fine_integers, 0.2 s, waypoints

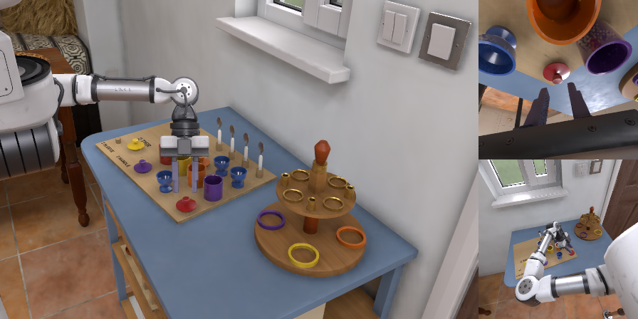R 579 52 66, -31 -39 -87, 78 -62 0, 31. Base. Camera 96 -630 644, 59 62 -51, 73 -68 3
57930,5200,6640,25564,12343,-6829,3143,0,0,0

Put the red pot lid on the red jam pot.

57997,5125,5540,25578,12338,-6827,3143,-4,20,0
